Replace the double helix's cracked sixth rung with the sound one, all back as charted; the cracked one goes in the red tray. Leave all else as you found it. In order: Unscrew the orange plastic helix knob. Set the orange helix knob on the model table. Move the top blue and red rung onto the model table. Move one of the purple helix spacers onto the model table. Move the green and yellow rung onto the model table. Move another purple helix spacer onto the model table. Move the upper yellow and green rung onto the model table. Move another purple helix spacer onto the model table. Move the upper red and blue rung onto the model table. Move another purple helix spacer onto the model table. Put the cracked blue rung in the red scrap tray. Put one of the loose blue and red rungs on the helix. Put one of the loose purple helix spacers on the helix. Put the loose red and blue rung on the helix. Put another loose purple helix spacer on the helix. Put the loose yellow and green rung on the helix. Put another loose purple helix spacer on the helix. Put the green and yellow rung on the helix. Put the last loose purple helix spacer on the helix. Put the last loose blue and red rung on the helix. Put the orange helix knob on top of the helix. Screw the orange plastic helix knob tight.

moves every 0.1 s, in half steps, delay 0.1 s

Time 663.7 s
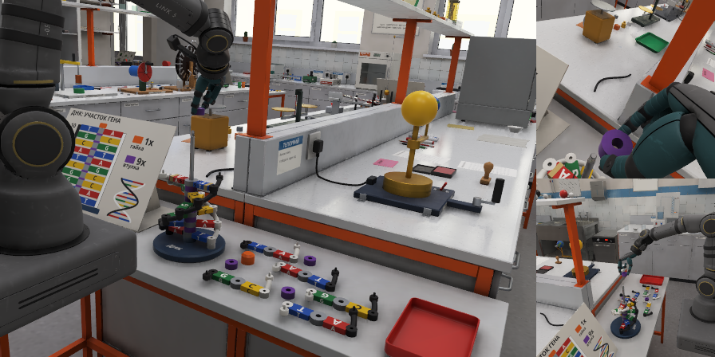C516 R465536506461591516539500592012t513522604i512556605m506537554e420473423

R584610448500514500500
R581638460
R576654468500506500500
R572662471
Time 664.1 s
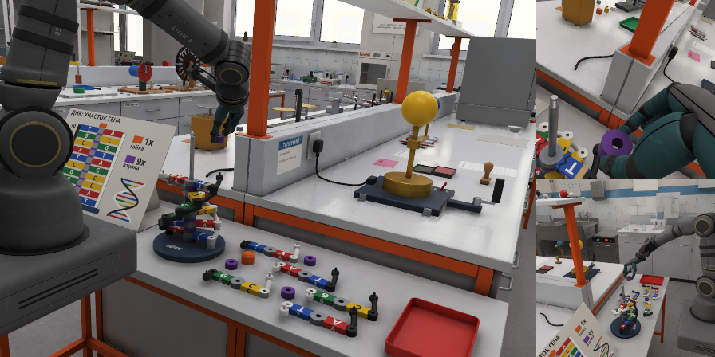C516 R477552498462590519545500589013t513522604i512556605m506538553e426474425

R567664468500506500500
R563666467
R560666463499506497500
R558664462499506497500
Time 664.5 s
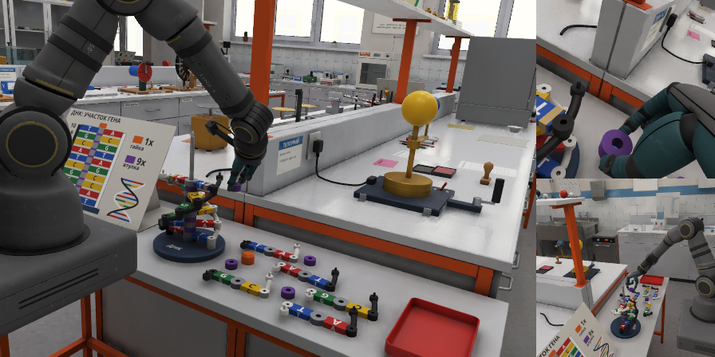C516 R488578494462590520547500588013t513522604i512556605m506538553e444481432

R553660460499508497500
R549648463
R541622468500506500500
R530592476
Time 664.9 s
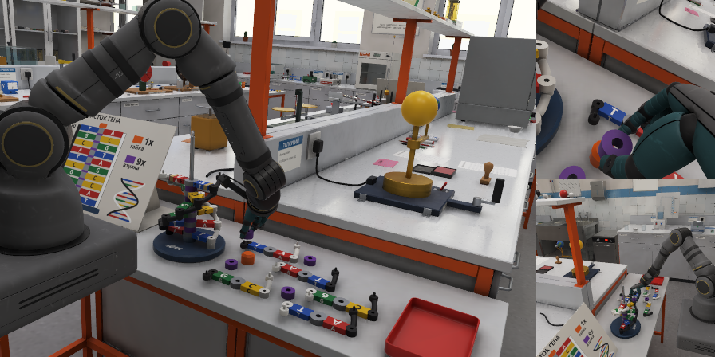C516 R497602488463590521550500587013t513522604i512556605m506538553e461495435

R518556484
hold
R503510497
R502502501499502497500
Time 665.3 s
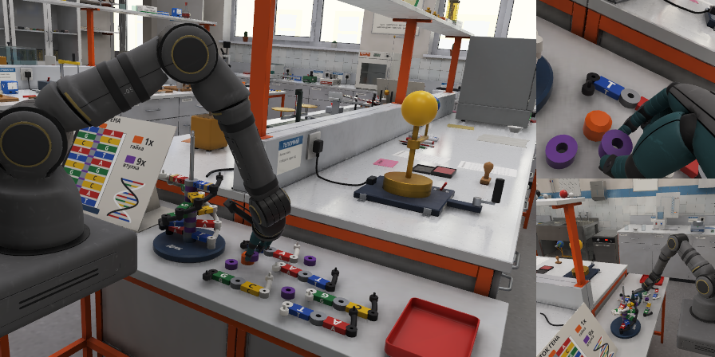C516 R500612485463590522551500586013t513522604i512556605m506538553e468504434

hold
hold
hold
hold
hold
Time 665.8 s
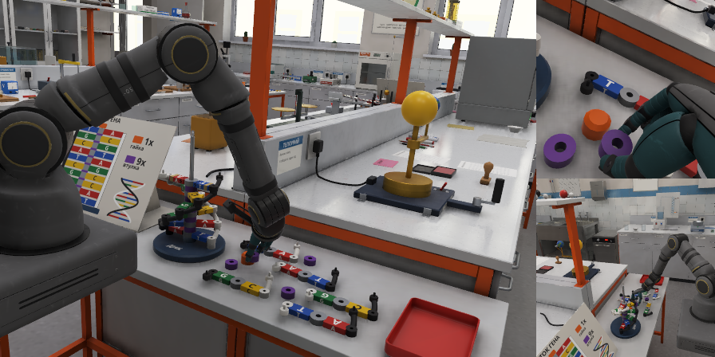C516 R500612485464591522552500586013t513522604i512556605m506538553e468504434

R500516500502500501500
R500532500
R500540500503498499500
R499536502t500512497i502488497
R497526501t500504499i501496499
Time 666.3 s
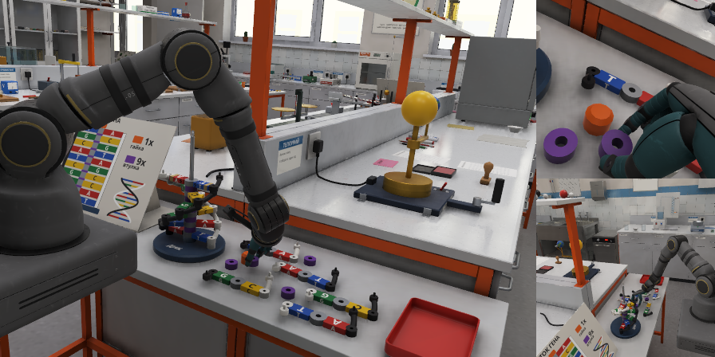C516 R500616485464590522552500586013t513522604i512556605m506538553e470507434

Rt500499500i500501500
R500506500t500499500i500501500
R500500500t500498500i500502500
R500482500t500498500i500502500
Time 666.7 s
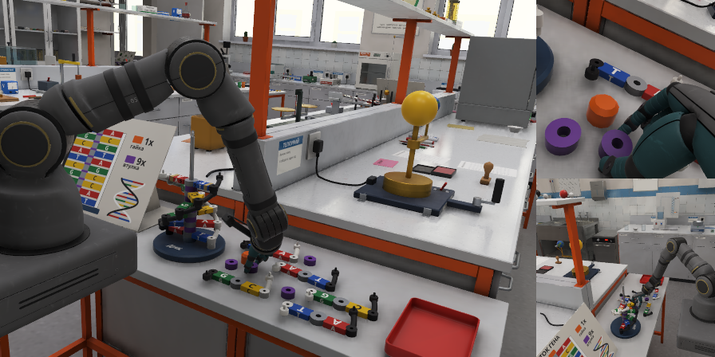C516 R499619486464591522551499586015t512520604i512558605m506538553e471509434

R500458500t500494500i500506500m500500501
R500420500i500506500m500499505
R497388503t500499500i500502500m500498506
R487364510t500497500i500503500m500499506
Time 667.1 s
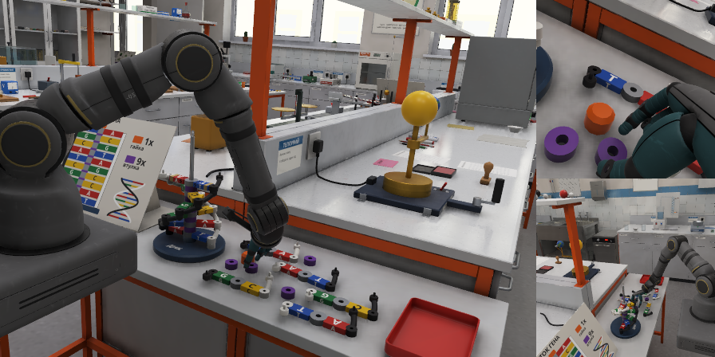C516 R500614486464591523551499586022t512516604i512563605m506537554e469505434

R474352519499498502500m500500505
R458348531499496502500
R445350541m500500503
R435354548499494502500
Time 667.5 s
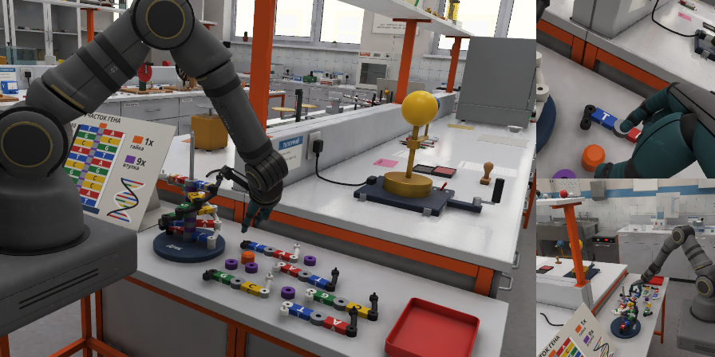C516 R496592488464591522551499586025t512513604i512565605m506536561e457490433

R432356549499492502500
R430358550499488502500
R427358546499484502500
R422362548500478500500
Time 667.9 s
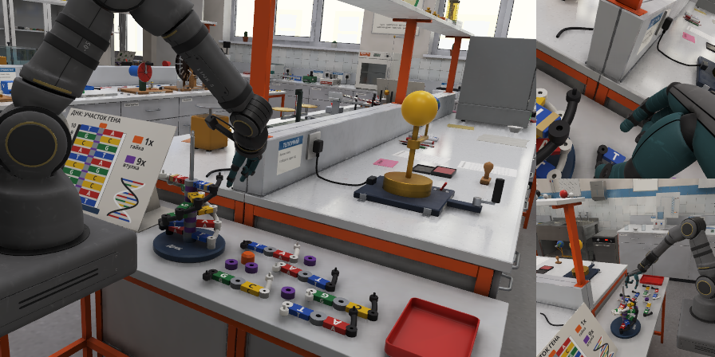C516 R486569495463591520547499588025t512513604i512565605m506536562e440479431

R416370550500472500500
R408394555499462502500
R404422558499454502500
R416454552499454502500
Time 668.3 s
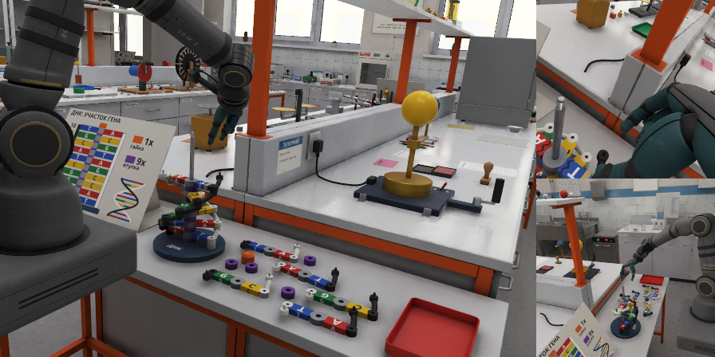C516 R473548503461591515535500594025t512513604i512565605m506536562e428475427

R436478541499460502500
R460492526501474503500
hold
R493500506502494501500
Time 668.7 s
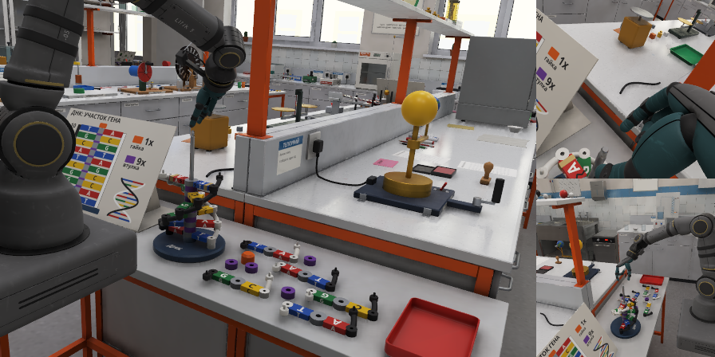C516 R461543510458591505513500599025t512513604i512565605m506536562e428475429

hold
hold
hold
hold
R503520499
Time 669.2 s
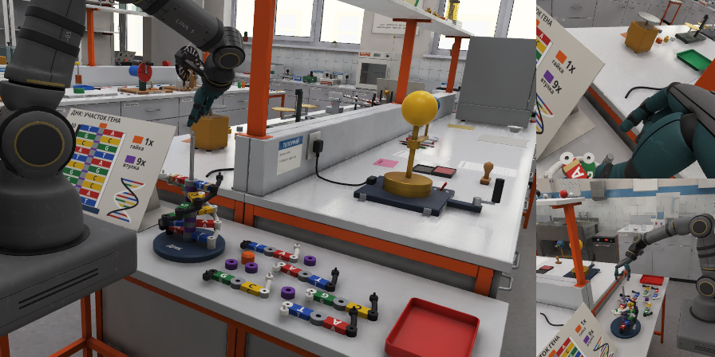C516 R460543510458590505511500599025t512513604i512565605m506536562e428475429

R503542499498502499500
R503572499
R500594500
R500608500
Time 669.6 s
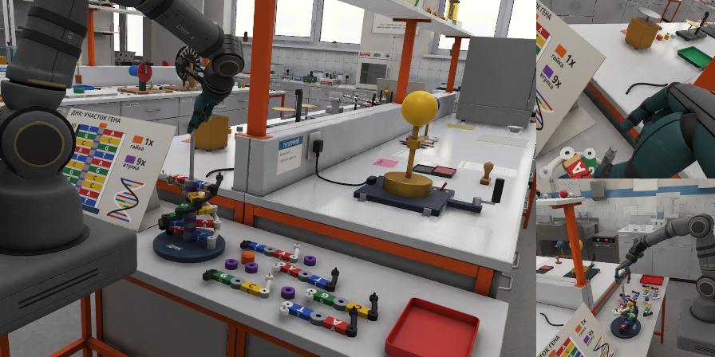C516 R460548510458591505511500599025t512513604i512565605m506536562e430476430

R500614500
R501614498
R501608498
R500588500
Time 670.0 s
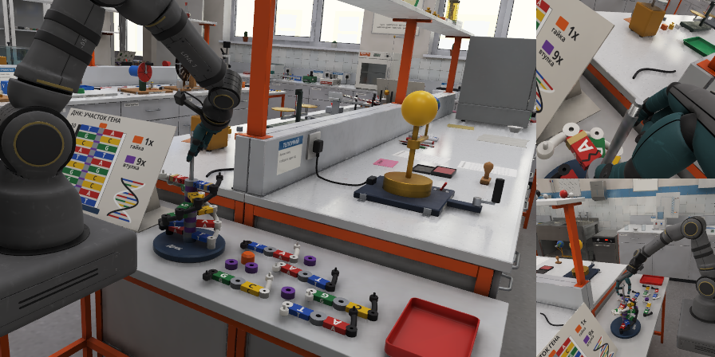C516 R460565510458591504511500599025t512513604i512565605m506536562e436479435

R500566500t500503500i500497500
R500540500t500505500i500494500
hold
R500508500t500505500i500494500
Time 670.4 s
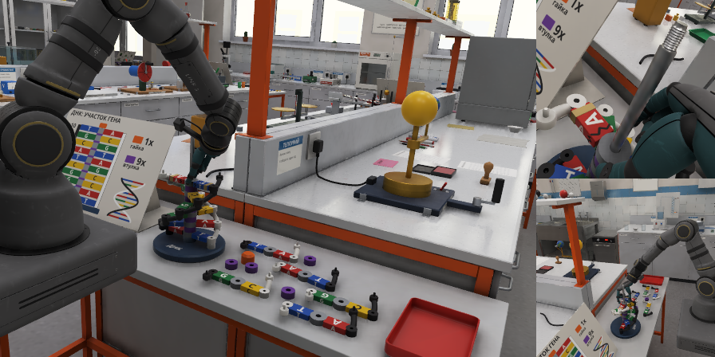C516 R460577510458591504511500599022t512515604i512563605m506536562e442483439

Rt500504500i500494500
Rt500504500i500494500
R503498499t500499500i500498500
R503484499t501504499i501494498m500500499
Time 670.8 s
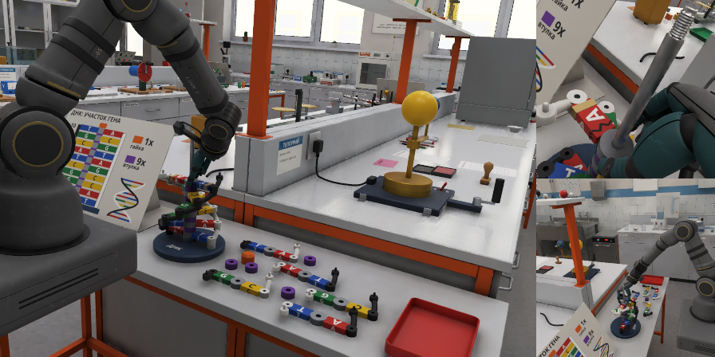C516 R460578510458591505511500599016t512519605i512558606m506536562e443483439

R503466499t501509498i502489497m500500498
R500436500t501512497i502486496m500500497
R500408500
R501388498t501512497m500500497
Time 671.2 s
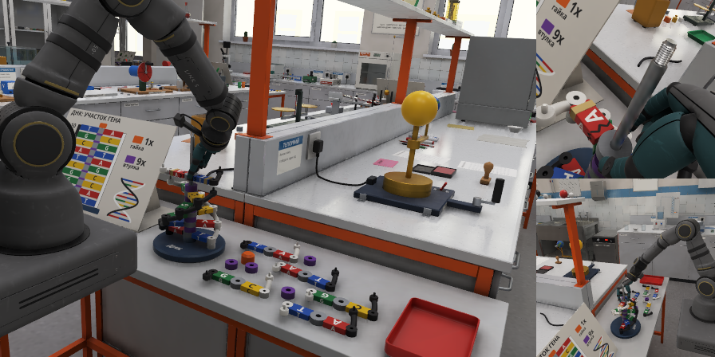C516 R460572510458591505512500599014t513520604i513557605m506536560e440481438

R501378498m500500497
R500374500
R501372498m500500497
R503374499499502502500
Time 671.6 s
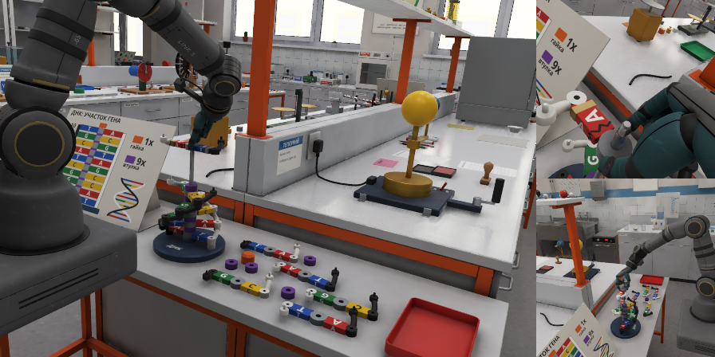C516 R460554510458591505512500599014t513520604i512557605m506536557e432477432

R507382494499506502500
R525408483500522500500m500500498
R546440466500542500500
R578474443500570500500
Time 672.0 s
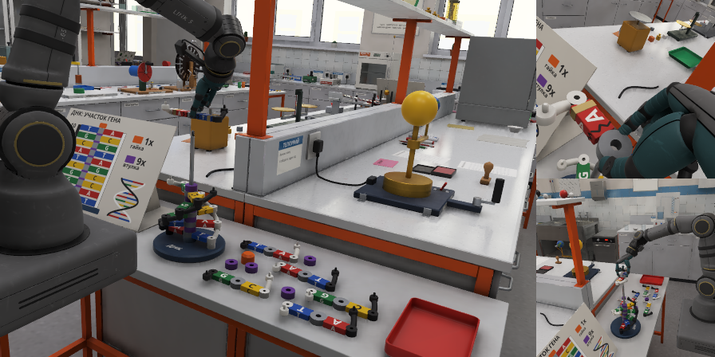C516 R462536509459591507518500598014t513520604i512557605m506536555e426475428

R602500423502594501500m500501499
R622520408500610500500
R634536400500616500500
R637552399500614500500
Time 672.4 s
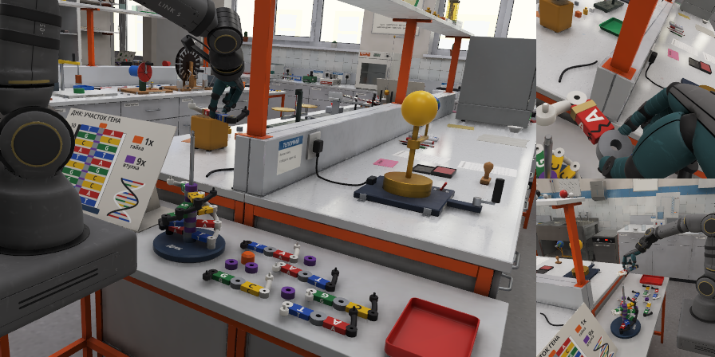C516 R478536498466591526562500578015t513520604i512557605m506537553e419473421

R637566403500608500500
R634582406501598498500
R629592411499588497500
R626602414499580497500
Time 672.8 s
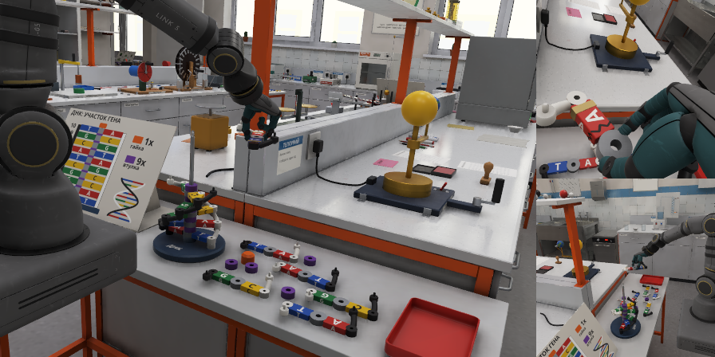C516 R500546484485590541595501532015t513520604i512557605m506537553e419473420

R627604416498576499500
R626604418498570499500
R626604418499564497500
R629602417497556497500
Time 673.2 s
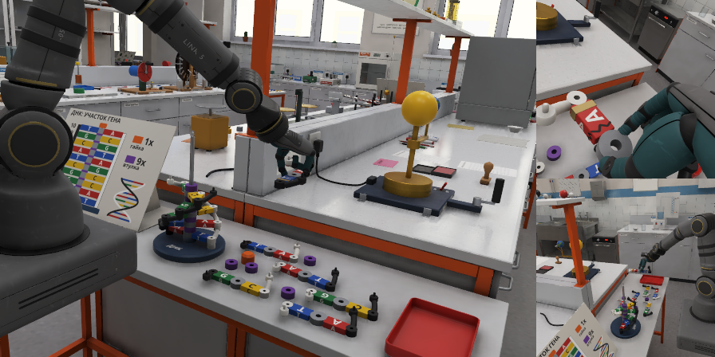C516 R520562471502590543600502492015t513520604i512557605m506537553e431475426

R630602415497548497500
R630600413498540499500
R631600412498532499500
R634598411498522499500
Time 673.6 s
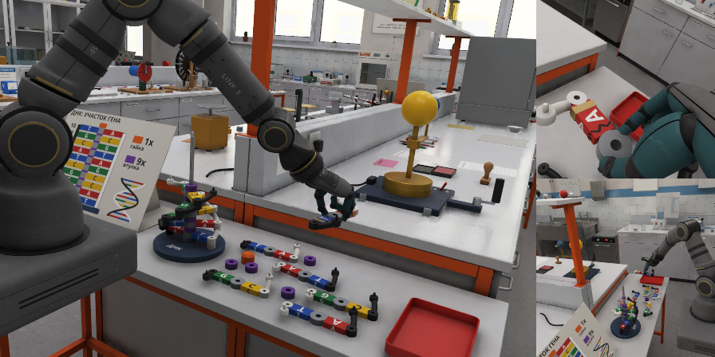C516 R541577458513591540594501467015t513520604i512557605m506537553e448484433

R633596412499516497500
R634594411
R634592411501504498500
R630588413
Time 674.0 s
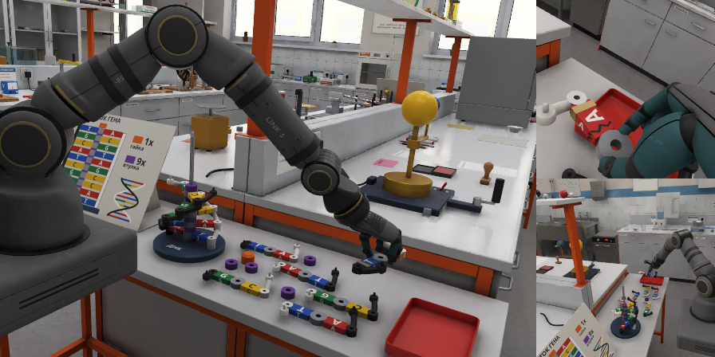C516 R562592444517591538591500459015t513520604i512557605m506537553e466499431

R624582417
R601570431
R576554448t500511498m500501499
R544534469
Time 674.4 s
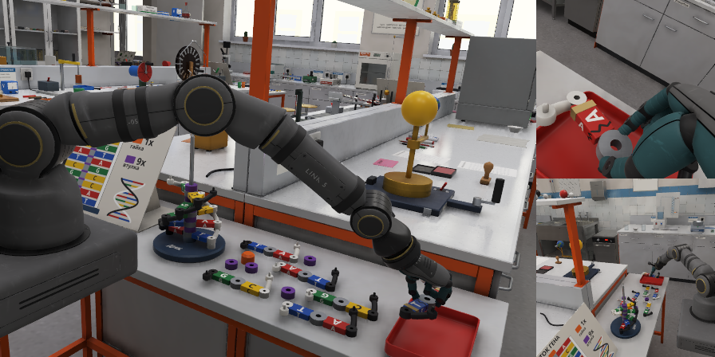C516 R581604432517591539591501458015t513520604i512557605m506537553e478522423

hold
hold
hold
hold
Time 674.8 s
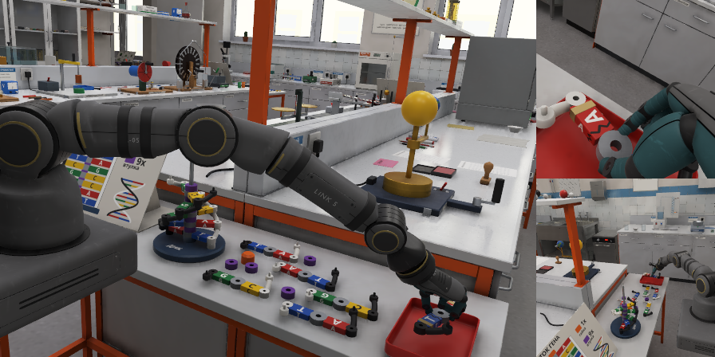C516 R585607429517591539591501458016t512519604i512557605m506538552e480533421

hold
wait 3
R497498501
hold
hold
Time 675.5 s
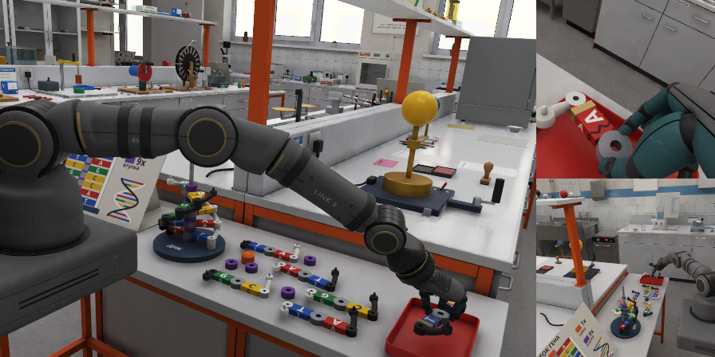C516 R585607429517591539591500459016t512519604i512557605m506538552e480534421

hold
hold
R495514498503500503500
R493530497505500504500
R493546497
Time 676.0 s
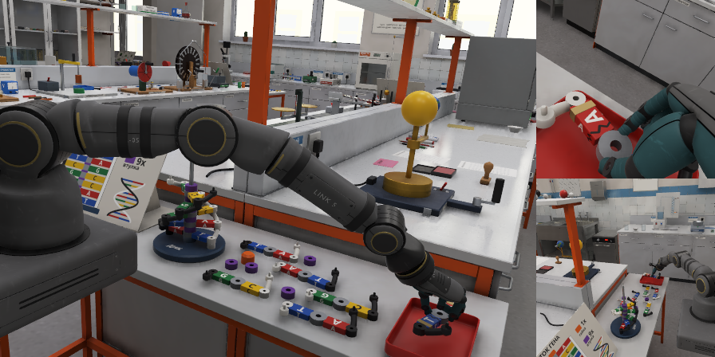C516 R584608429517590539591501459016t512519604i512557605m506538552e480533421

R495550498
R496544498
R498534499t501509498i502490498
R500522500t500503499i500497499
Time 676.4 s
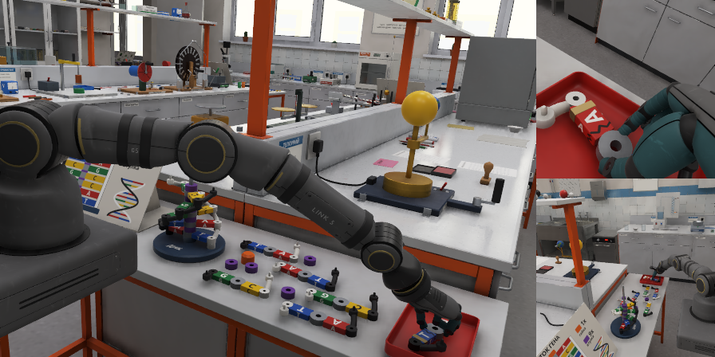C516 R583615429516590541591503459016t512519604i512557605m506538552e480539419

Rt500499500i500501500
Rt500499500i500501500
R499498502t500498500i500502500
R499480502t500498500i500502500
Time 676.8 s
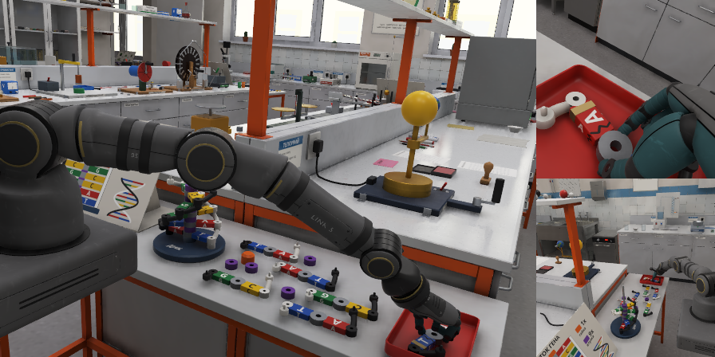C516 R584618429516590541591503459018t512518604i512558605m506538552e480542419

R499456502t500494500i500507500m500499501
R498422505500494500500t500496500m500499505
R497400512500482500500t501497500m500498506
R491404529499456502500m500499507
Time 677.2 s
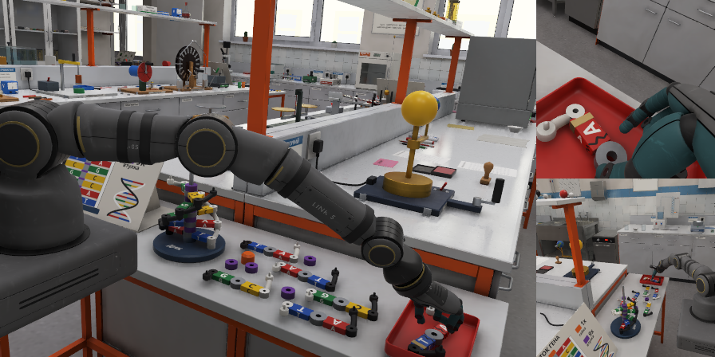C516 R583610429515590541592503460025t512513604i512565605m506537555e480537419

R486422546499430502500
R481450553500420500500m499500504
R477470551501422498500
R475486550502428496500
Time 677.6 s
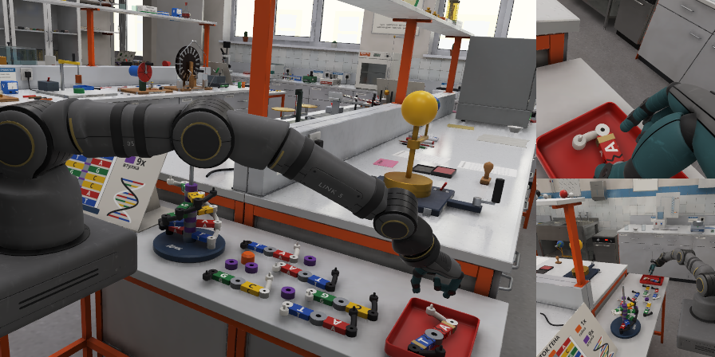C516 R581599436500590543600503492025t513513604i512566605m505536561e480531414

R464496552501430498500m500500501
R440506561501428498500
R416514572501424498500
R393520584501422498500
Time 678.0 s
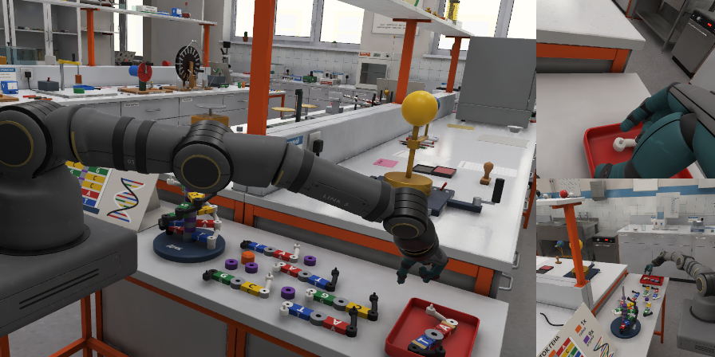C516 R574599444485590540595502530026t513513604i512566605m505536562e480540414

R375524593500420500500
R366528600500426500500e495446482
R362530603502432501500e491452490
R370530606503448499500e492456492
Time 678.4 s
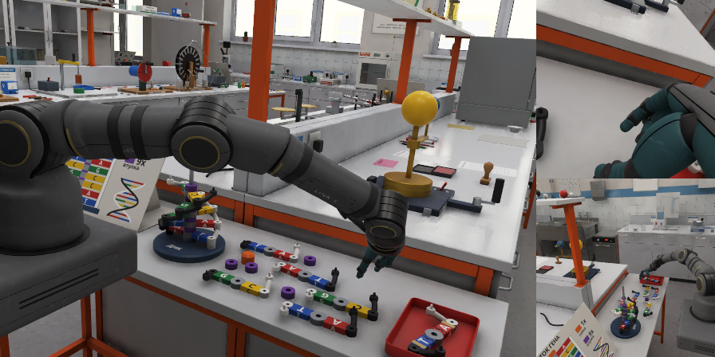C516 R555603458471591531575502566026t513513604i512566605m505536562e480532412

R379530604503464499500
R403528590500482500500
R428522569500494500500
R456514544
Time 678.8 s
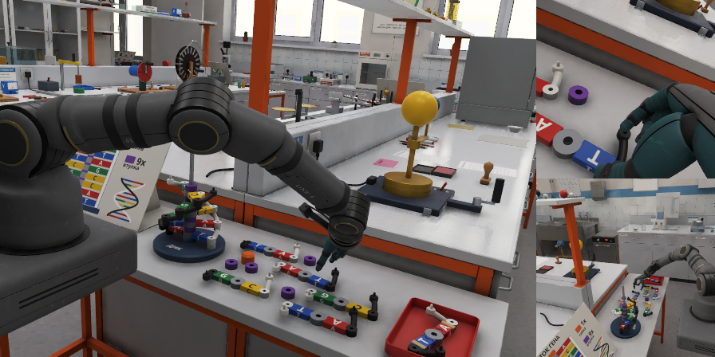C516 R537607473466591526561500579026t513513604i512566605m505536562e479525411

hold
hold
hold
hold
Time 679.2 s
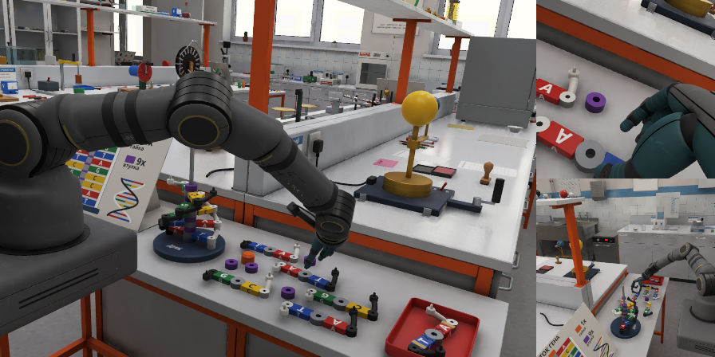C516 R533609477467591526561500579026t513513604i512566605m505536562e478523412

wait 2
R492514508
R485528515
R481540518
R482544516
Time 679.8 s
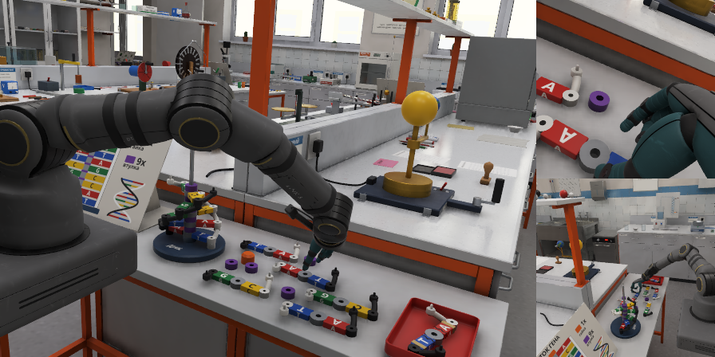C516 R532611478466591526561500579026t513513604i512566605m505536562e479524412

R486542511
R490536509t500503500i500497500
R493526506t500505500i500494500
R497516503
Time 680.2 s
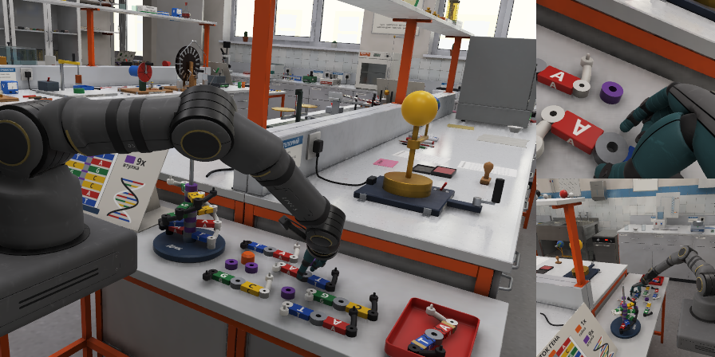C516 R530618480466591526561500579024t513514604i512565605m505536562e479528413

Rt500504500i500494500
Rt500504500i500494500
Ri500499500
R500498500t500502500i500496499
R500480500t500506499i501491498m500500498
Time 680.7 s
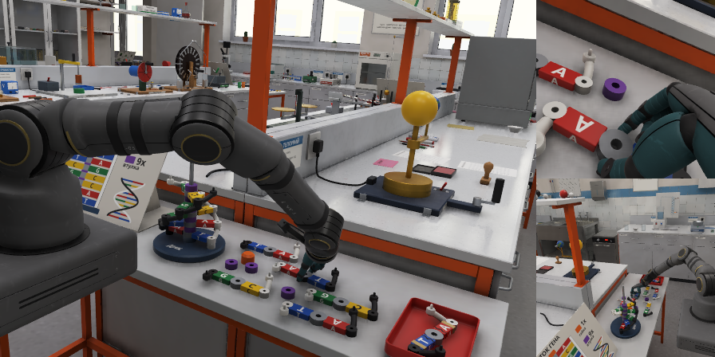C516 R530619480466591526561500579018t513518605i512560606m505536562e480529413

R500454500500502500500t501511498i502487497m500500497
R499414502500504500500t500508498i501491498
R497382507500510500500t501505499i501496499m500500497
R490370526500530500500m500500497
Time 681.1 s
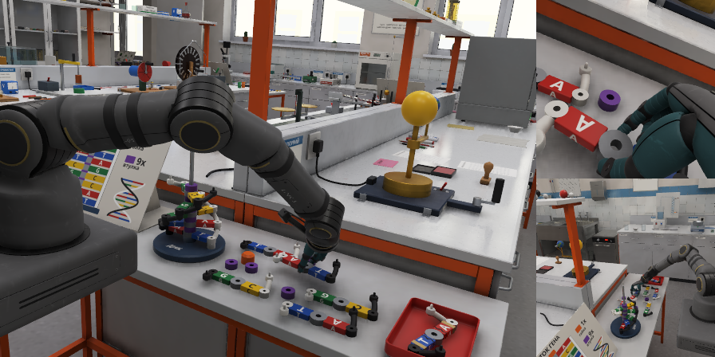C516 R530611480467591526562500578016t513518604i513558605m505536560e479525412

R481374548500556500500i501495499
R466386572500578500500t500507499i500493499m500500497
R450394587500586500500t500508498i500492498
R440388591500570500500t501509498i501491498m500500497
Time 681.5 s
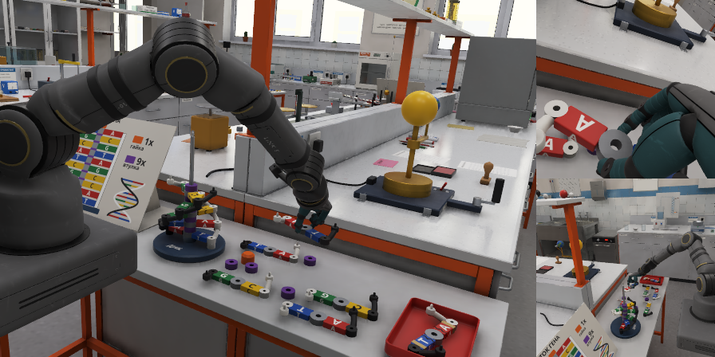C516 R527592488476591535582500557017t513518604i513558605m505536556e472506414

R433378586500546500500t501511498i502490498
R430364583i502489497m500501498
R427356581501506498500t500511498
R420356576500494500500t500513498i501487497m500501499
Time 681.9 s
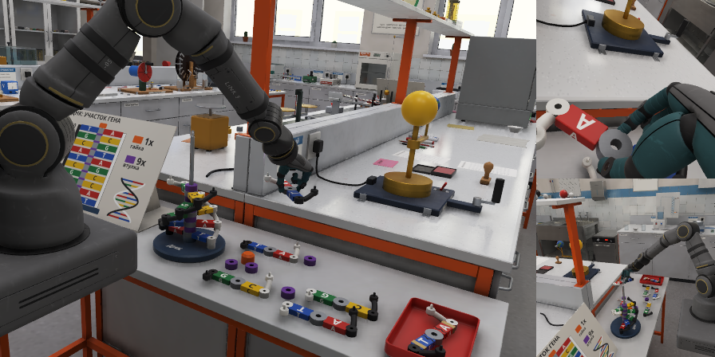C516 R517573502485591539594500534016t513519604i513558605m505537554e454487430

R410360569500486500500t501513497i501488497
R393374558500474500500
R378390544500462500500
R360414523499448502500
